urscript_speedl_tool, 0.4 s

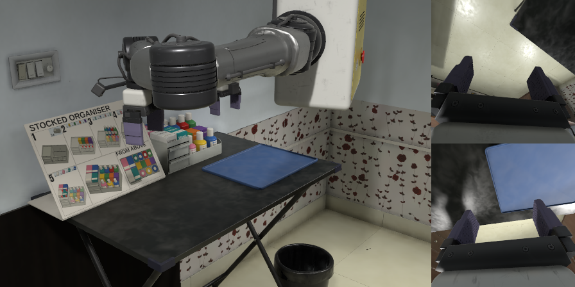R 30 478 1744, 0 100 0, 67 0 75, 94. L -157 358 1111, 0 100 0, 32 0 95, 94. Base. Camera 1467, 0 33 94, 100 1 0

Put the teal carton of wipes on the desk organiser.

halt
